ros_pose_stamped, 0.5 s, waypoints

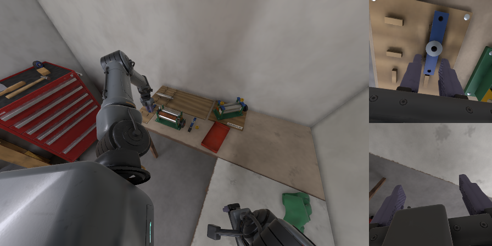R 319 24 243, 0 0 -100, 0 -100 0, 94. L -6 812 23, 0 0 -100, 84 -55 0, 31. Base. Head 82 52. Camera 171 74 753, 9 61 -79, 99 -14 0
right_pose: {position: {x: 0.3194, y: 0.0239, z: 0.2429}, orientation: {x: 1.000, y: 0.000, z: 0.000, w: 0.000}}
right_gripper: {position: 0.0940}
left_pose: {position: {x: -0.0061, y: 0.8119, z: 0.0230}, orientation: {x: 0.879, y: 0.477, z: 0.001, w: 0.001}}
left_gripper: {position: 0.0310}
base: {forward: 0.0000, left: 0.0000, turn_left: 0.000}
head: {pan: 1.426, tilt: 0.912}

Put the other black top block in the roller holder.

right_pose: {position: {x: 0.3195, y: 0.0240, z: 0.2429}, orientation: {x: 1.000, y: 0.000, z: 0.000, w: 0.000}}
left_pose: {position: {x: -0.0004, y: 0.8057, z: 0.1205}, orientation: {x: 0.879, y: 0.477, z: 0.001, w: 0.001}}
head: {pan: 1.424, tilt: 0.912}
